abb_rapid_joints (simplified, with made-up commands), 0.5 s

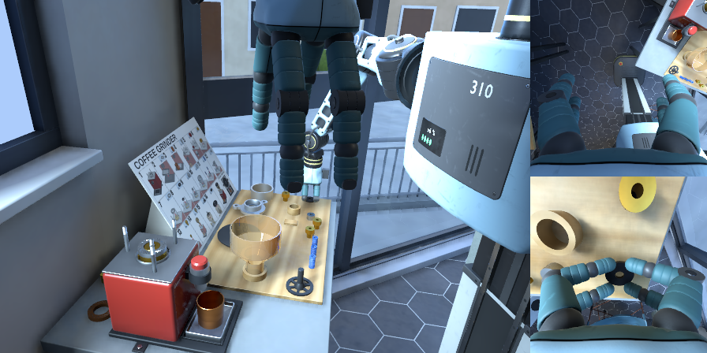R joints 65 102 -136 80 -54 25 -121, 107 -630 10, 0 0 -100, -28 -96 0, 10, tips 19 -11 110, 19 15 109, -19 14 110, -19 -14 109. L joints 142 42 -109 106 -50 97 -30, 383 151 506, 0 0 -100, 0 -100 0, 112, tips 19 66 131, 19 -66 131, -19 -66 131, -19 66 131. Torso joints 784. Base. Camera 460 435 605, -17 -89 -42, -98 17 3
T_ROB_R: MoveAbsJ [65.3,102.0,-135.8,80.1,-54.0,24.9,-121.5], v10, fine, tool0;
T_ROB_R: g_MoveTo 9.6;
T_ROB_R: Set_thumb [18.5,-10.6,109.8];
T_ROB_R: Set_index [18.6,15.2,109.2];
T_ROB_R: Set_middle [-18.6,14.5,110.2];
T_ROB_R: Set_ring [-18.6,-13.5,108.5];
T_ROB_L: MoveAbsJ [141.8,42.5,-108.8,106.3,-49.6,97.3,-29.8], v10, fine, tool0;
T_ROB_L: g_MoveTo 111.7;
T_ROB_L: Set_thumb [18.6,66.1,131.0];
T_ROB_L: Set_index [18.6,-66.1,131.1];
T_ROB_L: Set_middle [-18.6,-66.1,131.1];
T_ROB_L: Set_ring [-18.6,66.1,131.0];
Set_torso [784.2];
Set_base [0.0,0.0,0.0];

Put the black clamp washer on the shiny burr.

T_ROB_R: MoveAbsJ [54.4,111.3,-113.8,93.3,-72.2,33.5,-101.1], v200, fine, tool0;
T_ROB_R: g_MoveTo 0.0;
T_ROB_R: Set_thumb [18.6,-2.5,104.0];
T_ROB_R: Set_index [18.6,4.4,102.0];
T_ROB_R: Set_middle [-18.6,2.0,101.8];
T_ROB_R: Set_ring [-18.6,-4.1,102.1];
T_ROB_L: MoveAbsJ [141.8,42.6,-108.9,106.3,-49.7,97.3,-29.9], v10, fine, tool0;
Set_base [-0.1,-0.1,0.0];
